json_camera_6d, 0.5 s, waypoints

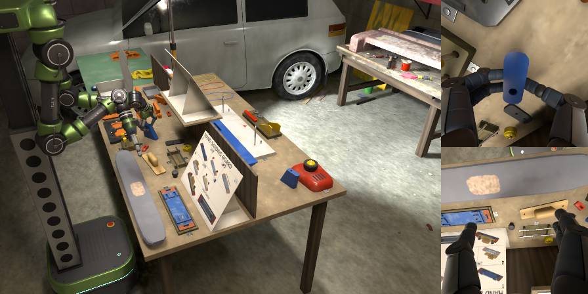R -398 -7 1779, 13 80 58, -40 -49 77, 126, tips 0 -75 146, 12 74 147, -12 74 147. L -423 -105 2234, 1 84 55, 55 -46 69, 22, tips 0 19 128, 12 -20 131, -12 -20 131. Base. Camera 1154, -1 -84 -54
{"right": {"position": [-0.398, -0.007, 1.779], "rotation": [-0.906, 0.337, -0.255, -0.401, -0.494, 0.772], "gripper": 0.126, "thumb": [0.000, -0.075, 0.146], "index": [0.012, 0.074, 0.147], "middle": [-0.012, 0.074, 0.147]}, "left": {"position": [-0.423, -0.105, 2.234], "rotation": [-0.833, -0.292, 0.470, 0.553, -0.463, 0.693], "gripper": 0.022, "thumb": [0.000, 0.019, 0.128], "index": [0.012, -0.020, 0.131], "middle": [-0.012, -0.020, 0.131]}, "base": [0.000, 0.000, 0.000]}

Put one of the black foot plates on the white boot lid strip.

{"right": {"position": [-0.399, -0.007, 1.778], "rotation": [-0.906, 0.338, -0.255, -0.401, -0.494, 0.772], "gripper": 0.126, "thumb": [0.000, -0.075, 0.146], "index": [0.012, 0.074, 0.147], "middle": [-0.012, 0.074, 0.147]}, "left": {"position": [-0.423, -0.131, 2.218], "rotation": [-0.838, -0.291, 0.462, 0.546, -0.457, 0.702], "gripper": 0.008, "thumb": [0.000, 0.010, 0.124], "index": [0.012, -0.012, 0.127], "middle": [-0.012, -0.012, 0.127]}, "base": [0.000, 0.000, 0.000]}
